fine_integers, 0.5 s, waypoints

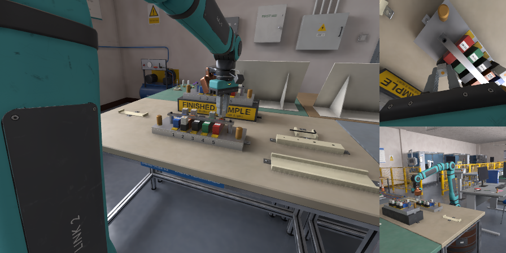R 675 -61 897, 0 0 -100, -85 53 -1, 21. Base. Camera 24 -192 1107, 85 35 -39, 38 -92 1
67514,-6056,89666,-15227,27439,-62,2070,0,0,0

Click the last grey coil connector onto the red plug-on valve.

67529,-6071,89678,-22258,22158,61,0,-6,7,1
